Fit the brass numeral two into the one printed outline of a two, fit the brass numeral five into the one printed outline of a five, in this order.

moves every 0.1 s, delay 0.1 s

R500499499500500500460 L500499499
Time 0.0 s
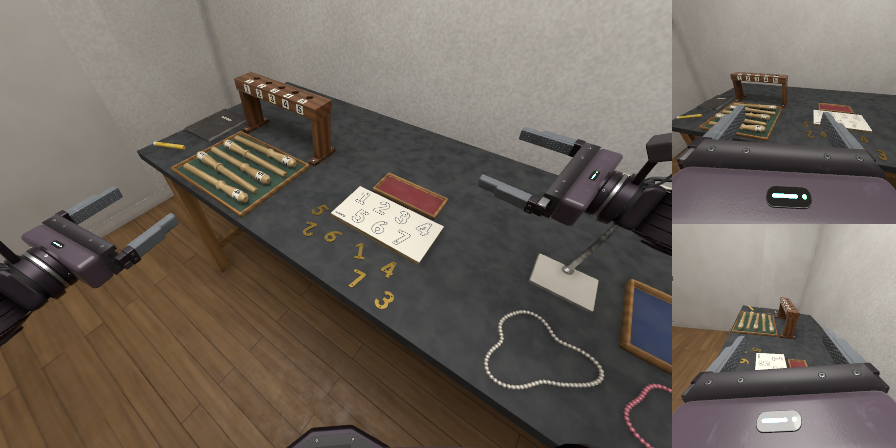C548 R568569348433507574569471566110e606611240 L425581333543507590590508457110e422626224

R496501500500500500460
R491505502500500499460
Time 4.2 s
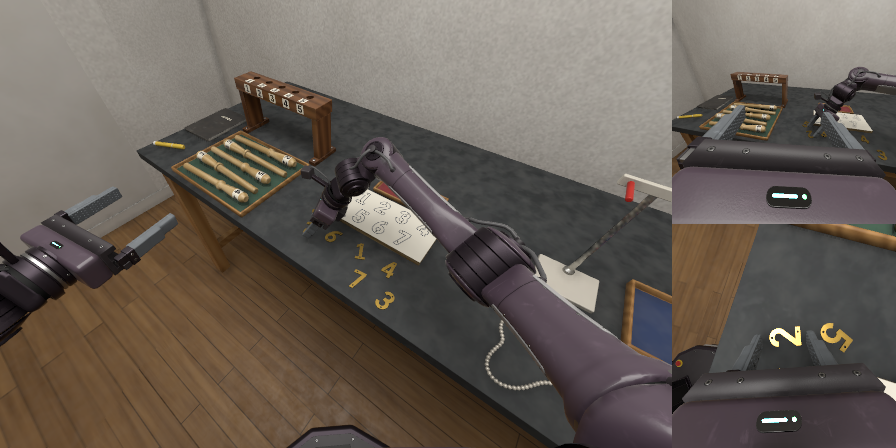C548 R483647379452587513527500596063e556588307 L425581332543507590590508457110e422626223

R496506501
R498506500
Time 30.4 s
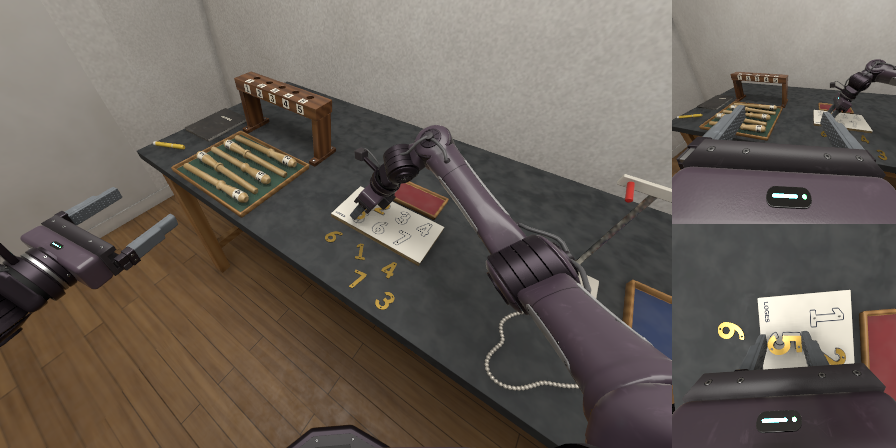C548 R517643390466591525561500579049e570589304 L425581332543507590590508457110e422626223

hold
hold
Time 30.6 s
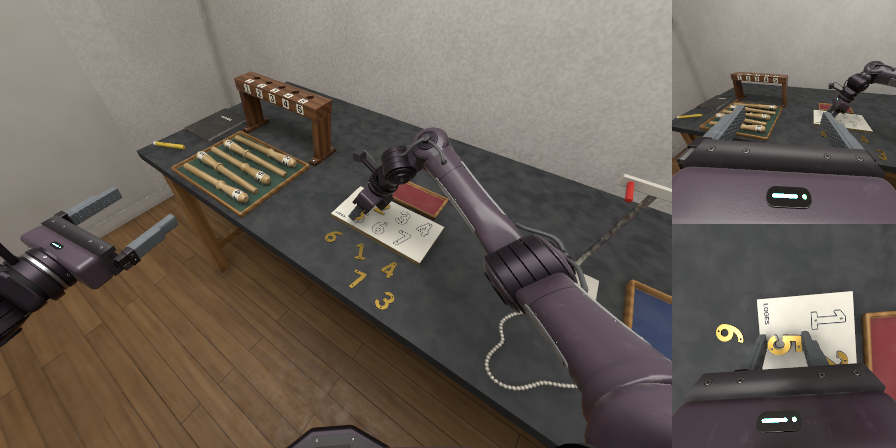C548 R516645390466591525561500579049e570590304 L425581332543507590590508457110e422626223

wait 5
R500500499
R501501499500500499500
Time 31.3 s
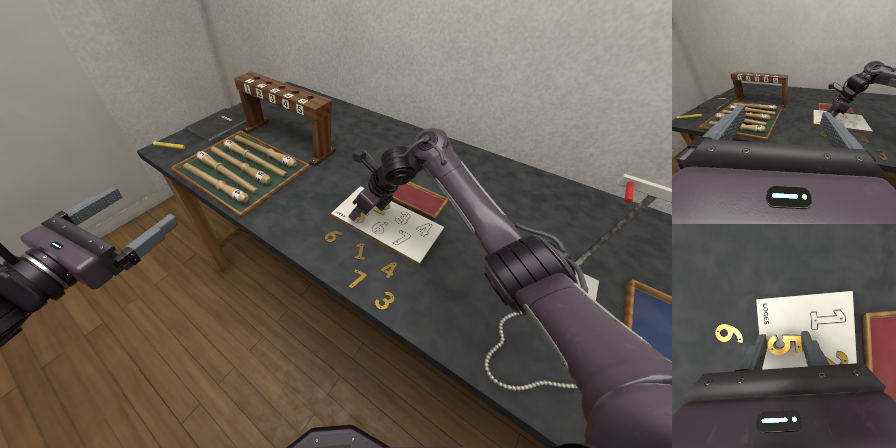C548 R516645390466591526561500579049e570590304 L425581332543507590590508457110e422626223

R501501498
R501501498
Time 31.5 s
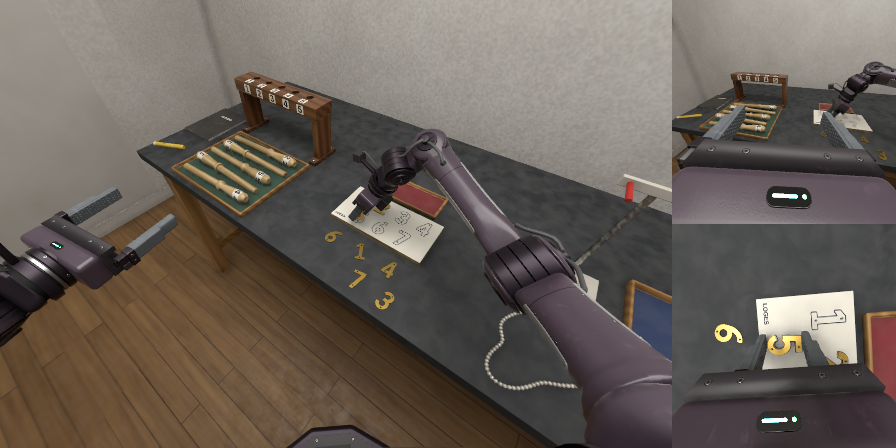C548 R516645390467591526561500579049e569590305 L425581332543507590590508457110e422626223

R501502499
R501503499
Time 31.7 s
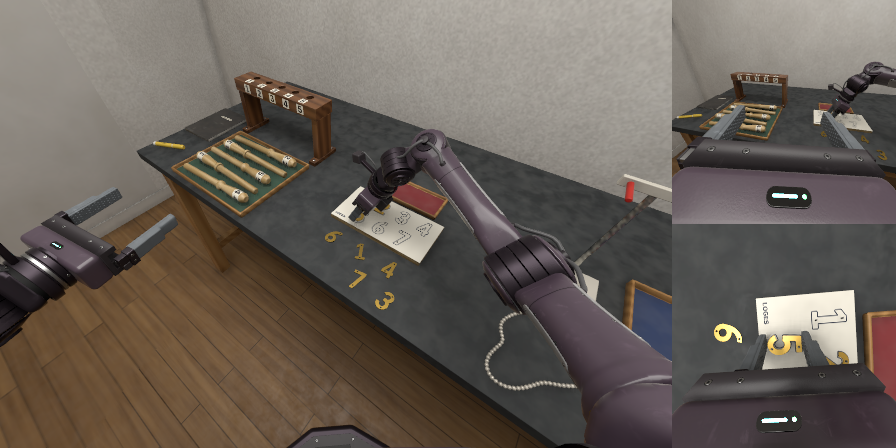C548 R516646390467591526561500579049e570590304 L425581332543507590590508457110e422626223

R500502498
R500502498
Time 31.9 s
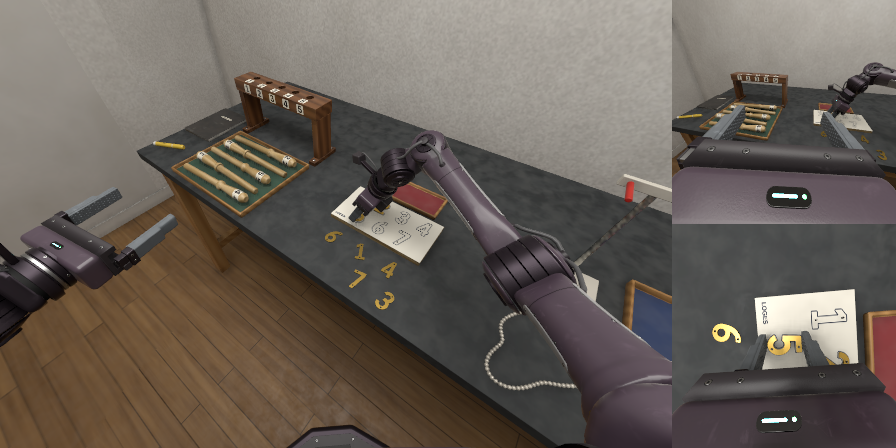C548 R516646390467591526561500579049e569590304 L425581332543507590590508457110e422626223

R501501499
hold
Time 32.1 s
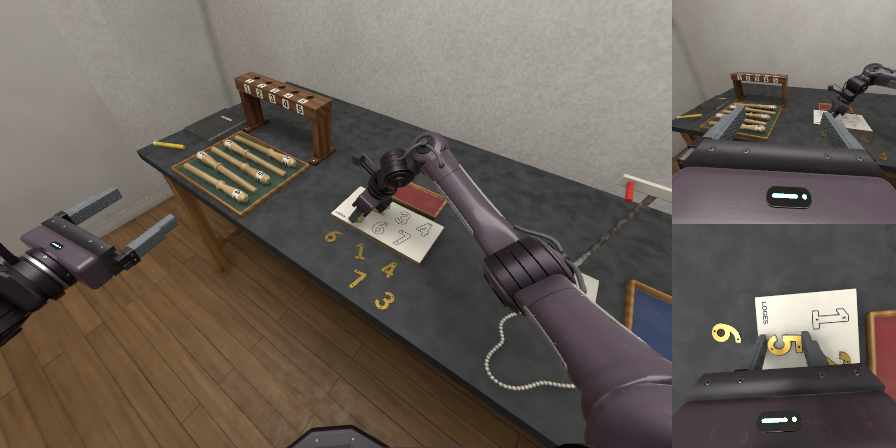C548 R516647390467591526561500579049e570590304 L425581332543507590590508457110e422626223

R501500499
hold
hold
R500500499500500500509
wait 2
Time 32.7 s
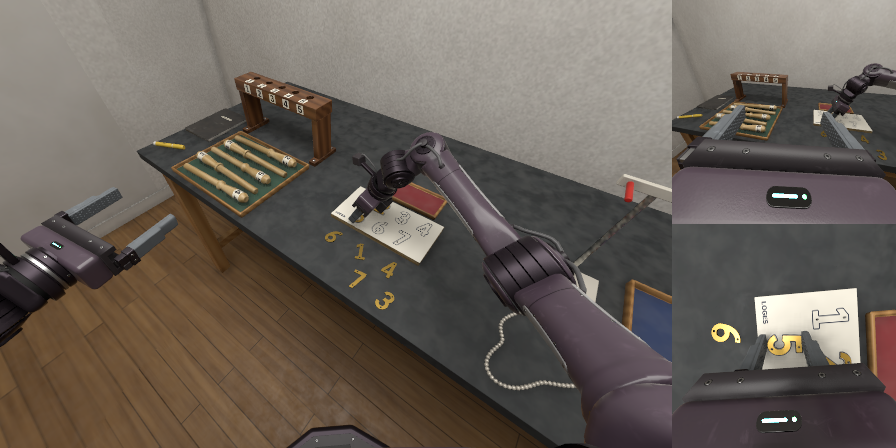C548 R516647390467591525561500579049e569590304 L425581332543507590590508457110e422626223

hold
R501500499
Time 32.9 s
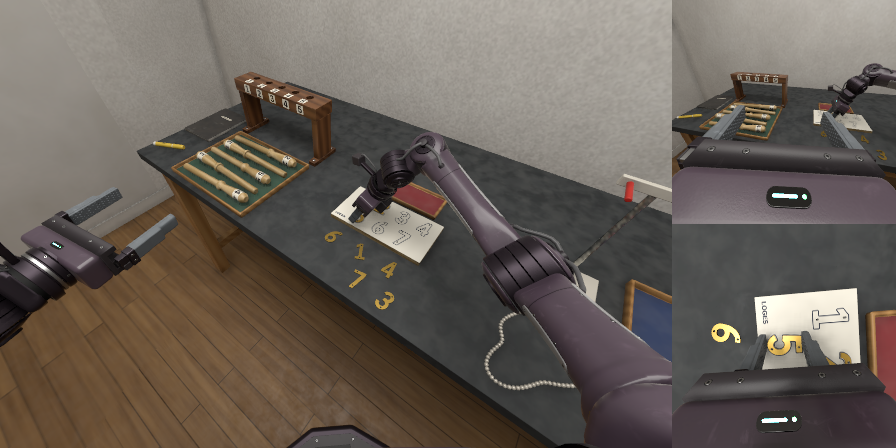C548 R516647390467591525561500579049e569590304 L425581332543507590590508457110e422626223

hold
R501497498
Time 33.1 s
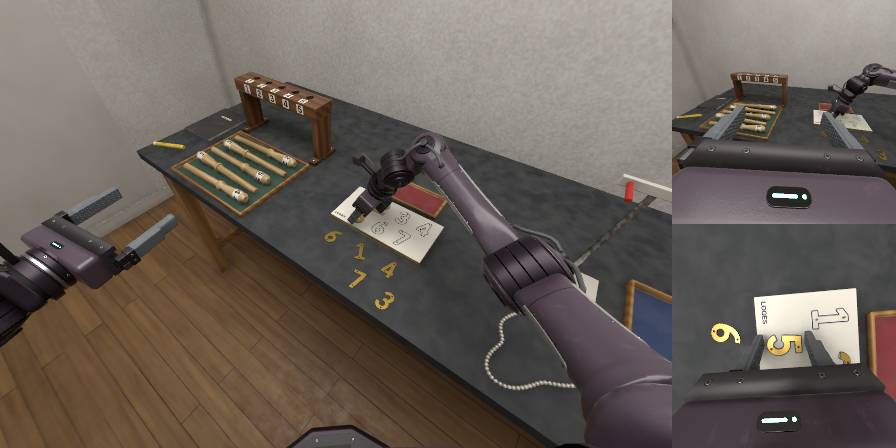C548 R516647390467591525561500579058e569590304 L425581332543507590590508457110e422626223

R502492498
R505483496
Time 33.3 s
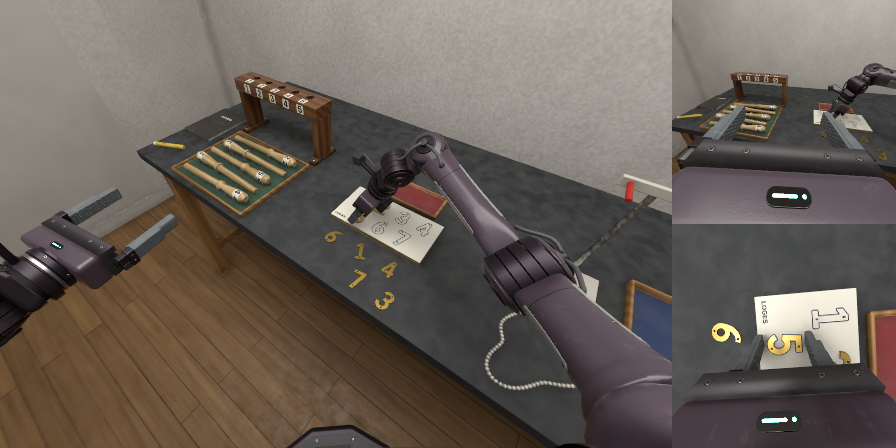C548 R516646390467591525561500579058e570590304 L425581332543507590590508457110e422626223

R510474491
R517470486
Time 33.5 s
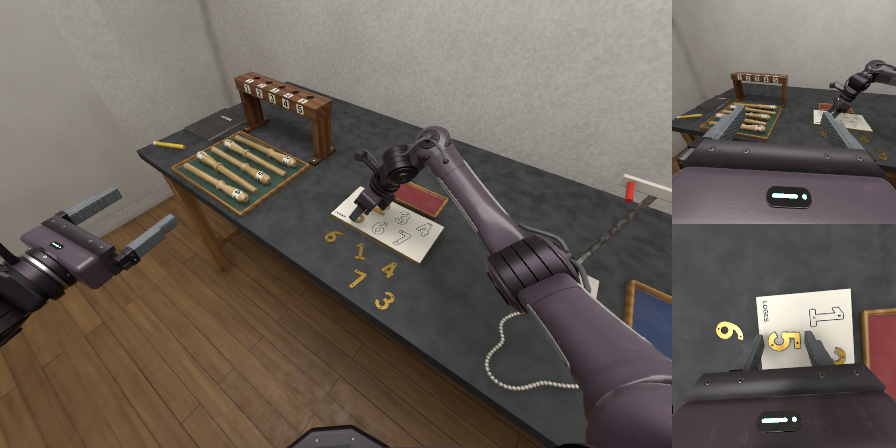C548 R518642389467591525561500579058e571589304 L425581332543507590590508457110e422626223

R523468483e528488498
R523472482e537477499
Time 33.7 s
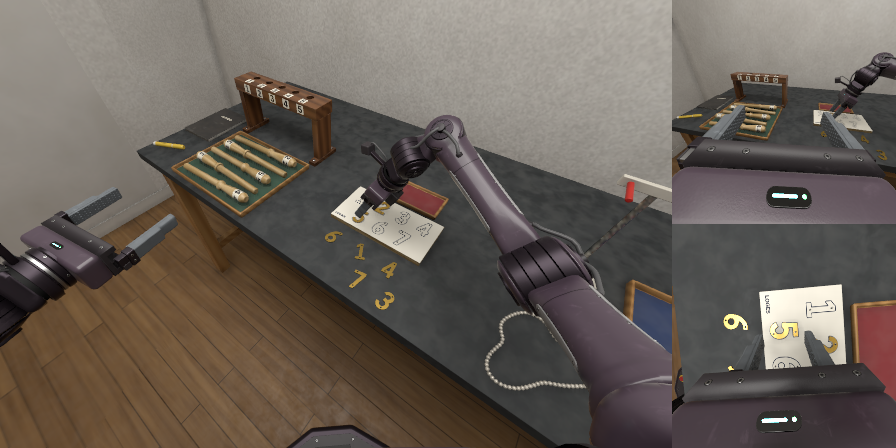C548 R522635386467591526561499579058e575589304 L425581332543507590590508457110e422626223

R521478483e535476497
R517485485499500500500e525482496
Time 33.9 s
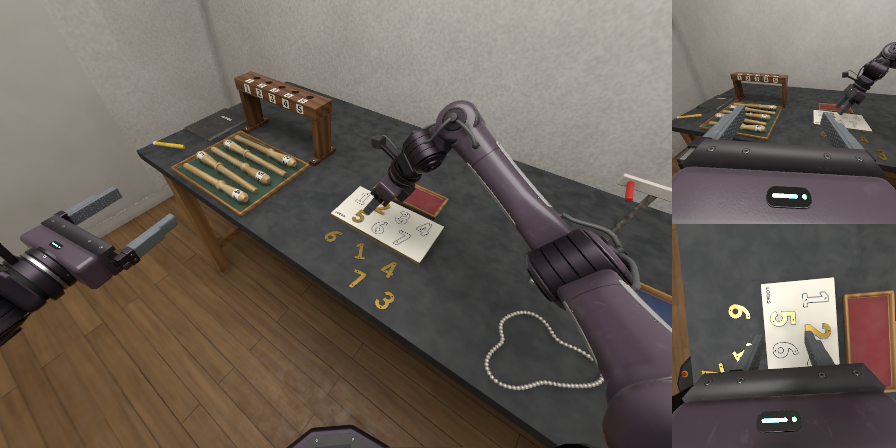C548 R527629382467591526561499579058e583585303 L425581332543507590590508457110e422626223

R511490489e515489497
R506494494e507493499
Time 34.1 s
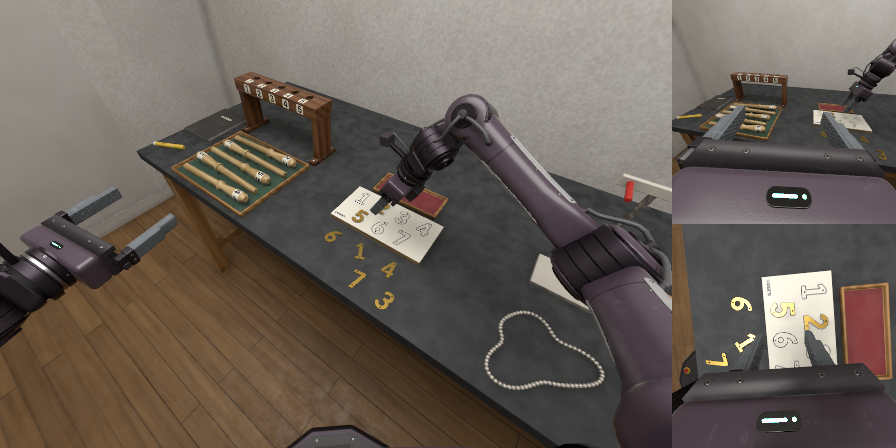C548 R530627380468591526561499579058e589581302 L425581332543507590590508457110e422626223

Re502495501
hold
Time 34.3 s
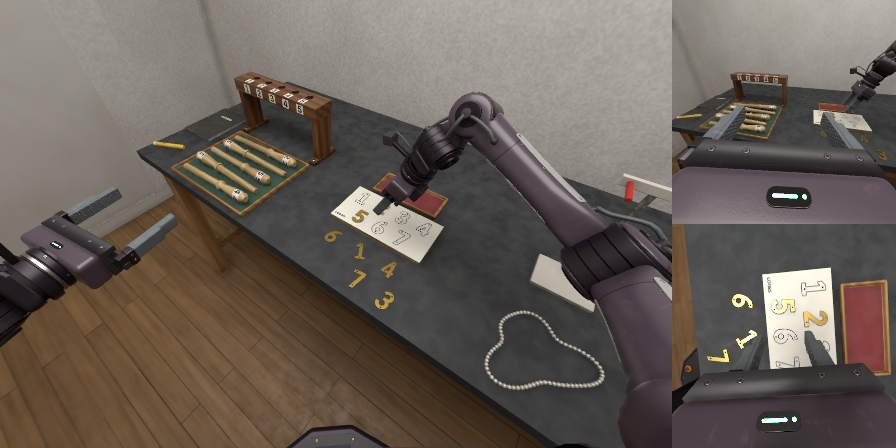C548 R531626379467591526561500579058e591579301 L425581332543507590590508457110e422626223

hold
hold
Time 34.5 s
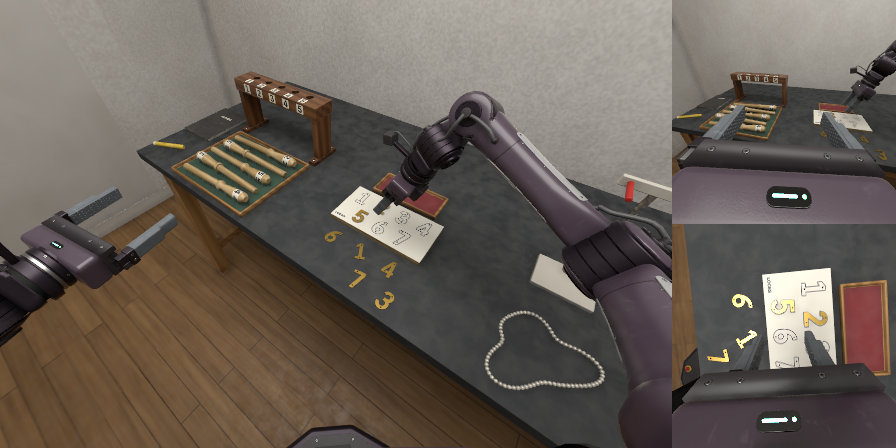C548 R531626379467591525561500579058e592579301 L425581332543507590590508457110e422626223

hold
hold
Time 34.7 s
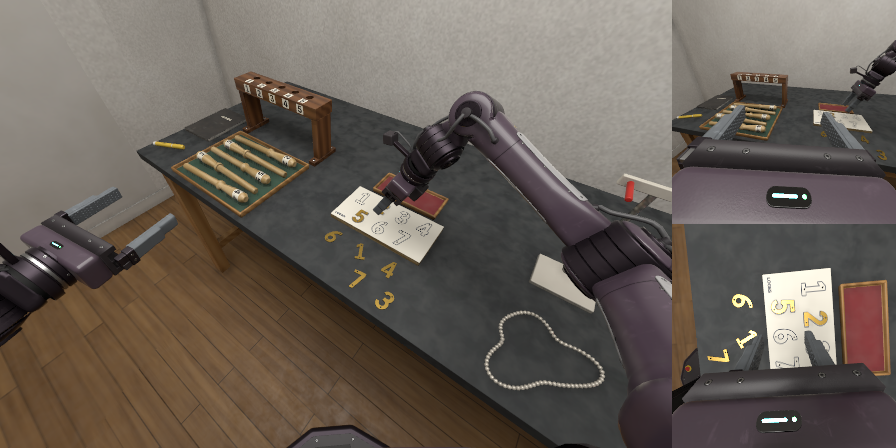C548 R531626379467591525561500579058e592579301 L425581332543507590590508457110e422626223

hold
hold
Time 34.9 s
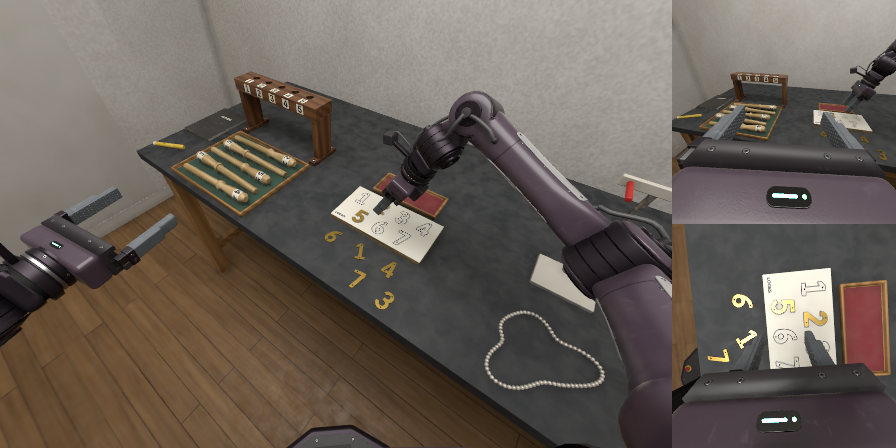C548 R531626379467591525561500579058e592579301 L425581332543507590590508457110e422626223

hold
hold
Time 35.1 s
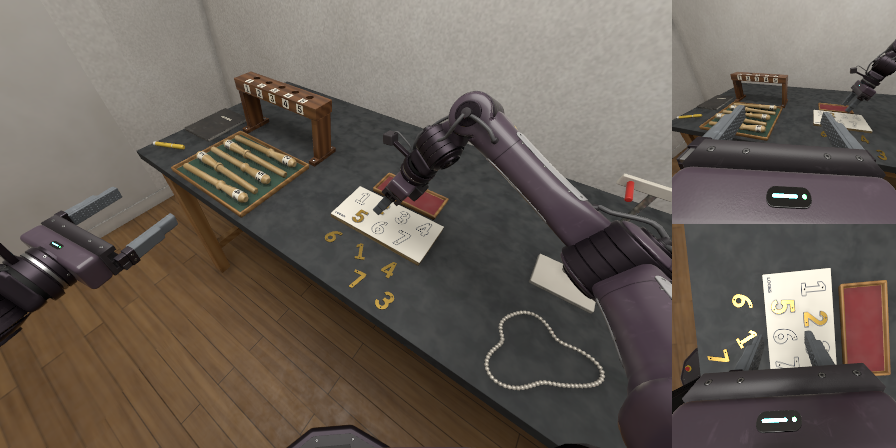C548 R531626379467591525561500579058e592579301 L425581332543507590590508457110e422626223

done
